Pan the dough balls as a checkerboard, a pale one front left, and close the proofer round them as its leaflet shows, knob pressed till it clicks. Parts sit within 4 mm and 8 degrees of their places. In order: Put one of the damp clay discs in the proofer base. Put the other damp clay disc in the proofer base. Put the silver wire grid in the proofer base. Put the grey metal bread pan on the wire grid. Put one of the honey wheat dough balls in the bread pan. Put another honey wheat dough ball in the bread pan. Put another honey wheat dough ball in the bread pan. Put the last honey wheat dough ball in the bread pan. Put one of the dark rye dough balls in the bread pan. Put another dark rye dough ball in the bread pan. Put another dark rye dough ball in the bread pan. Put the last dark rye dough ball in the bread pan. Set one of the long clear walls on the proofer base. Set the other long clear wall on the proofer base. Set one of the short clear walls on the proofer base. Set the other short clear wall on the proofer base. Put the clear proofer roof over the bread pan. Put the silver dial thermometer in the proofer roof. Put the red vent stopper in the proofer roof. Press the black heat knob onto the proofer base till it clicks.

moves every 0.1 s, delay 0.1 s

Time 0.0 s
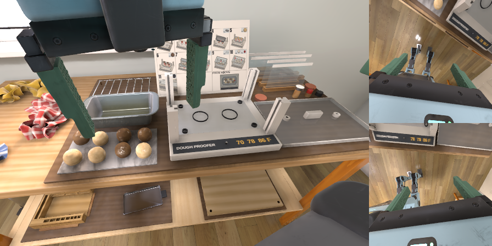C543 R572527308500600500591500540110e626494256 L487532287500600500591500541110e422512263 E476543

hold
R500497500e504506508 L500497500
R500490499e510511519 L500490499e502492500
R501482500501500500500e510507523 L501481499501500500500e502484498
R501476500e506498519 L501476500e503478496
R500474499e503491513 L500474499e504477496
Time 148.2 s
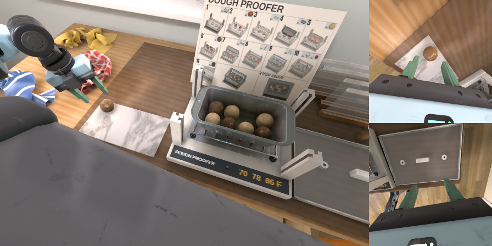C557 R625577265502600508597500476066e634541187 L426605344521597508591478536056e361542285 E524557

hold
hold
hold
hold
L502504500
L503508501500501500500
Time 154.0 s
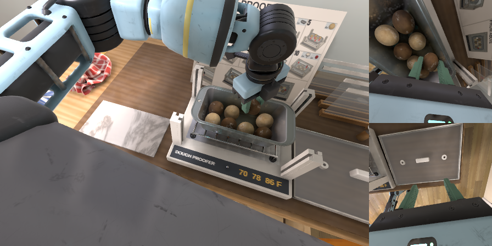C557 R625577265502600508597500476066e634541187 L546593324520597510587477543037e458535327 E524557

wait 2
L500504500
L500509499
L500514499
L500518499
L500519500
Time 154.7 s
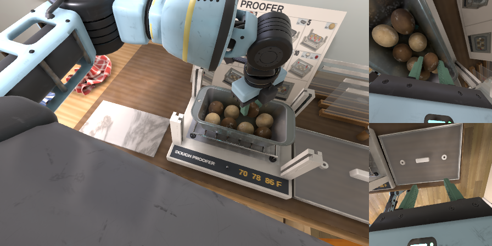C557 R625577265502600508597500476066e634541187 L546597324520597510587478543037e458537327 E524557

L500517500
L500513500e501503500
L500508500
L500503500
hold
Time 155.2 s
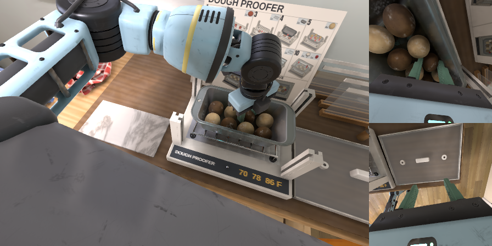C557 R625576265502600508597500476066e634541187 L546604324520597510587477543037e459540327 E524557

hold
L500501500500500501510
L500501500500500501508
hold
L500500500
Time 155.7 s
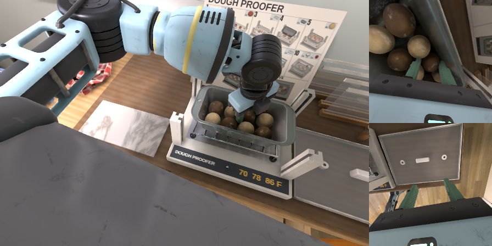C557 R625576265502600508597500476066e634541187 L546605324520598510588478543045e459540327 E524557

R501500500 L499498499
R506500500500497500500 L498490499
R512501499500493500500 L496481499
R519502499500488501500 L489469499500502500500
R526502499500484501500 L479462499501504501500
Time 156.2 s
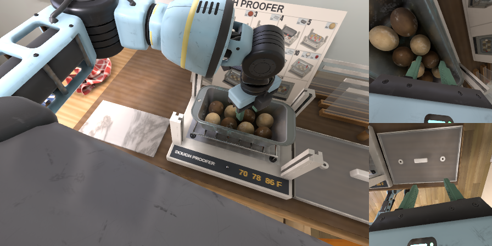C557 R629577265501600508599500484066e634541186 L544599323520598510588478543045e458538328 E524557

R529502499500482501500 L466468504501508502500e468479504
R529503499500482501500 L456479508501512503500
R529503499500482500500 L450487512501514503500
R530503499500481500500 L449492513501514503500
R530502499501481500500 L449492513501514504500
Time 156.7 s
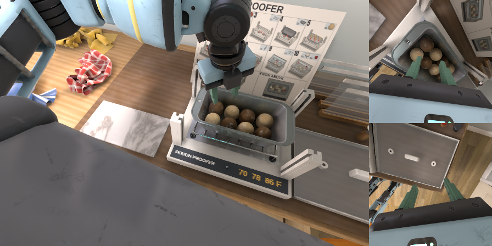C557 R645579264495600507598503518066e634542186 L523586327518598509595480524045e439531330 E524557

R530503499500482501500 L449493512501515504500e453497495
R530503498500482501500 L449493512501515504500e453498492
R529502499500482500500 L448493513501514504500e455499489
R528502499500483500500 L449492514501514503500e456499486
R524506499500485500500 L449493513501514504500e456502484
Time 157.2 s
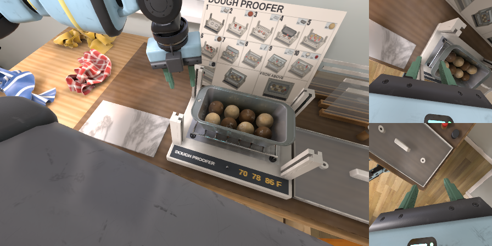C557 R662580264490599506586506551066e634543192 L494581334514599507599486497045e412529326 E524557

R518508499500489500500 L449492513501515504500e458503482
R511510499500493500500 L449493513501515504500e460503480
R505506499500497499500 L449493513501514504500
R501501500 L449491513502514503500
L449492513502514503500
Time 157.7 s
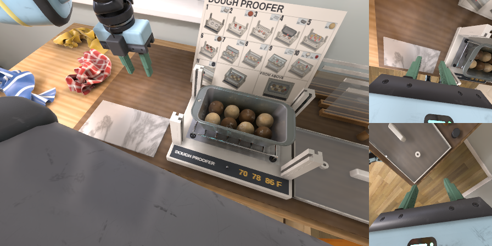C557 R668583263489599504577506563066e634543197 L466577342509599506595493469045e389531316 E524557

L450493513501514504500
L453494513501514504500
L459496511501512503500
L471502507501508502500
L484507504501504502500
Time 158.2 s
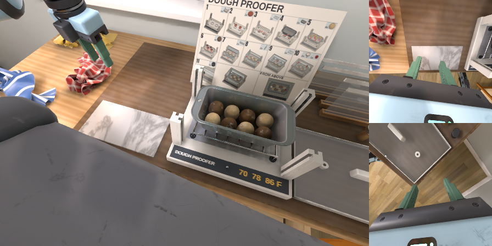C557 R668583263489599504577506563066e634543197 L441574348506600507585499447045e375535304 E524557

L494506502501502501500
L499502501
hold
hold
B500499503
B501494511
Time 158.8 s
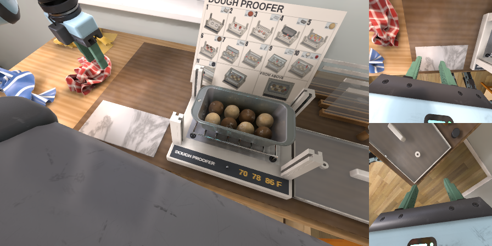C557 R668583263489599504577506563066e634543197 L438576349505600508583500444045e373536302 E524557

B503488524
B505482536
R502502500 B507477546
B508472554
B509469561
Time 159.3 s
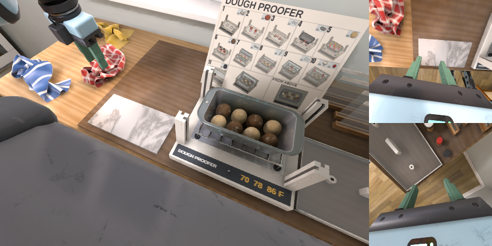C557 R668583263489599504577506563066e633543194 L438576349505600508583500444045e373536304 E524557

B509468566
B510467569
B510466568
B510467565
B509471559
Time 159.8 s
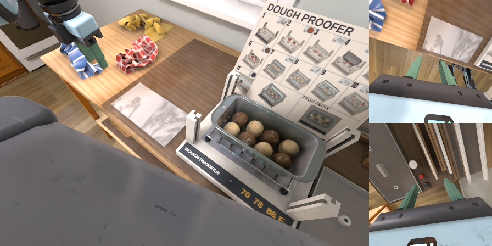C557 R668583263489599504577506563066e632543193 L438576349505600508583500444045e373536305 E524557

B508475552
B506479544
B504483533
B502489521
hold
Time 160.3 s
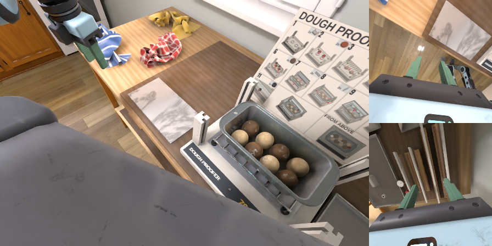C557 R668583263489599504577506563066e633543196 L438576349505600508583500444045e372536303 E524557

hold
hold
hold
hold
E498500
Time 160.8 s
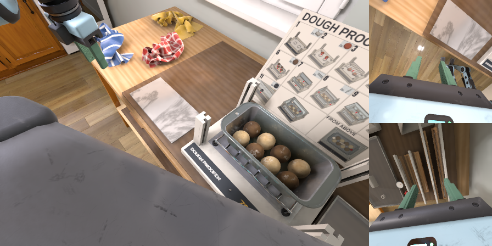C557 R668583263489599504577506563066e635543196 L438576349505600508583500444045e373536302 E524557

E485499
E459497
E426494
E394492
E371490
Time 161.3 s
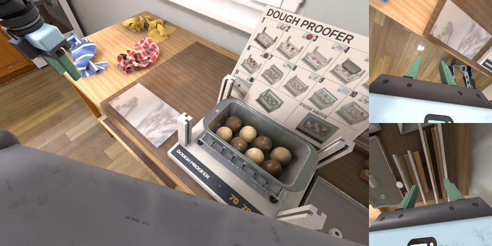C556 R659583296489599502563506577066e639544224 L416576334503600508593500462045e361536275 E512556

E361489
E365490
E382491
E411493
E447496
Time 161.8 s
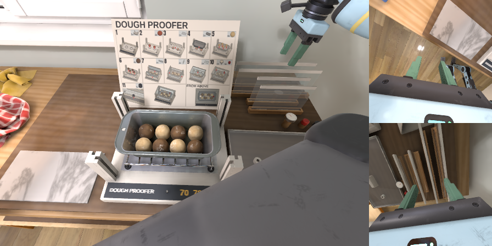C553 R578584384490599494498506600066e610545317 L369577256497600509595500531045e366537175 E472553

hold
hold
hold
hold
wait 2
R499507502500500500463
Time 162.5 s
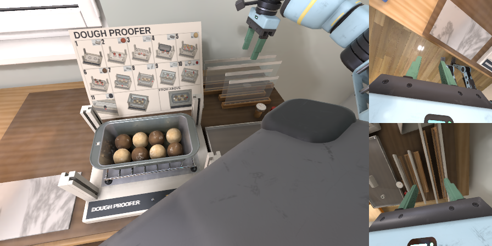C553 R558585394491599493485506599066e598545330 L367577239496600508590500543045e374537158 E464552

R499513503
R500515502
R500513500
R500508499
R500502500
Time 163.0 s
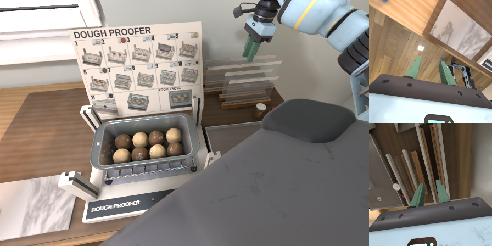C553 R558591394491599492485506599029e598547330 L367577239496600508590500543045e374537158 E464552

hold
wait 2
R499503498
R498507497500500501500
R499512496
R499516496
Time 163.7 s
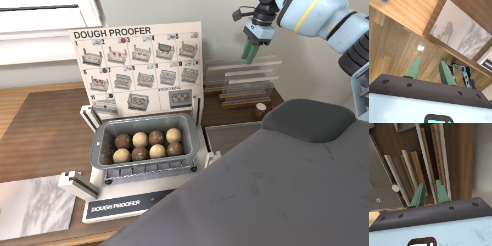C553 R557593393490599493485506599029e598547330 L367577239496600508590500543045e374537158 E464552

R499517497499501500500
R500515499
R500512499500500500500
R500507499
R500503500
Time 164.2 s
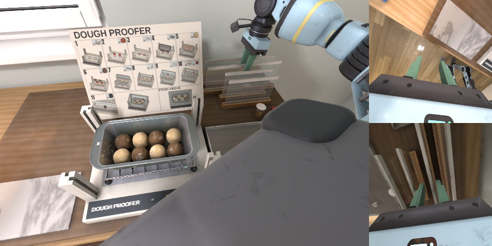C553 R557601392490599492486506599029e600550329 L367577239496600508590500543045e374537158 E464552

R500501500
hold
hold
R500500500500500500471
hold
hold
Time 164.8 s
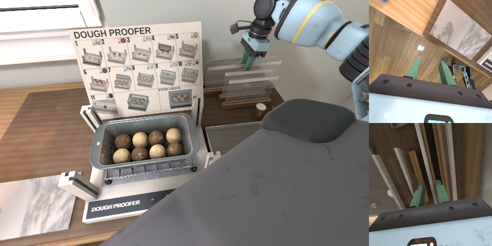C553 R557602392490599492486506599022e600550329 L367577239496600508590500543045e374537158 E464552

hold
hold
hold
R500499499
R500491499
R500479499
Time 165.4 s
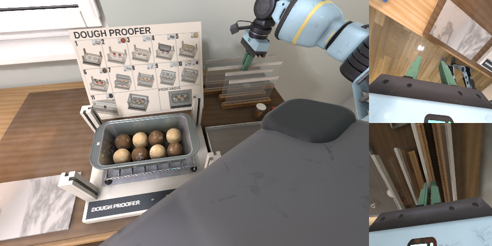C553 R557602392490599493486506599006e600550329 L367577239496600508590500543045e374537158 E464552

R500464499
R500454499
R500448500
R500447500e492482505
R500447500
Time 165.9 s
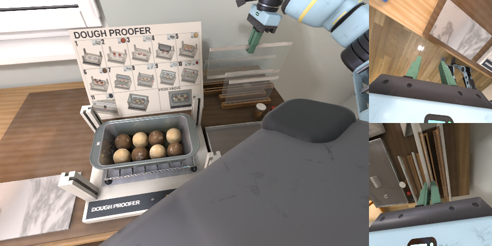C553 R557582392490599492485506599006e598545330 L367577239496600508590500543045e374537158 E464552

R499447499
R494452496e490476503
R488456492e494467499 Le499499500
R477467484e496474497
R465482476501500500500e498490499
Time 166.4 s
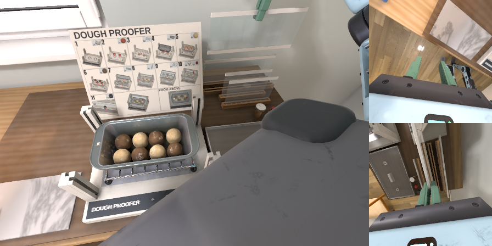C553 R554555390490599492486506599006e593532332 L367577239496600508590500543045e374537158 E464552

R458493472e497499501
R456498471e495501502
R456502471500500501500e492501504
R455504471501499501500e489500505
R456503471e486499506
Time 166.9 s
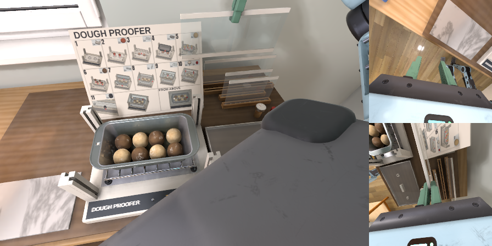C553 R530551374490599494486504599006e590529333 L367577239496600508590500543045e374537158 E464552

R456502470e482498507
R455502470e480498507
R456503471501500500500e477497507
R456503471e474496507
R456503471e471494506
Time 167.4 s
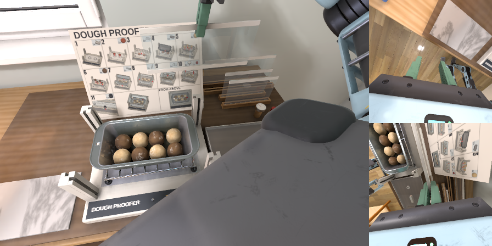C553 R506552358490599496485502599006e580528337 L367577239496600508590500543045e374537158 E464552

R456502471500500501500e471494505
R457502471501500501500e468494504
R457502471e465495503
R457502471e462496502
R461504474501499500500e465496500
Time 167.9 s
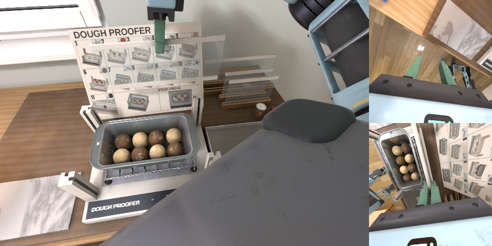C553 R484554344490599498486501599006e562524339 L367577239496600508590500543045e374537158 E464552

R466507477e470497499
R479511486e481501499
R492514495e495506501
R500510500e501504501
R502504501
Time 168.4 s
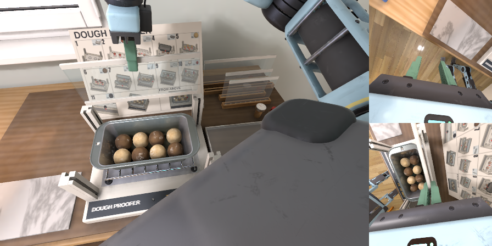C553 R469560334490599498485500599005e549524339 L367577239496600508590500543045e374537158 E464552

hold
hold
hold
hold
R499500501500500501500
R498501502499501502500
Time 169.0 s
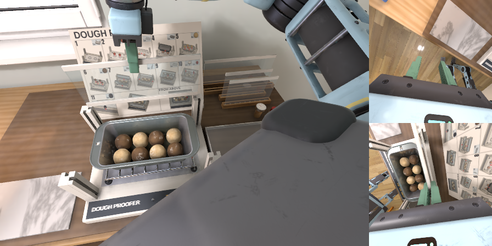C553 R469560334490599498485500599005e549525340 L367577239496600508590500543045e374538158 E464552

R499501502499501502500
R499501502500500502500
R499502501500500501500
R500503500
R500503498
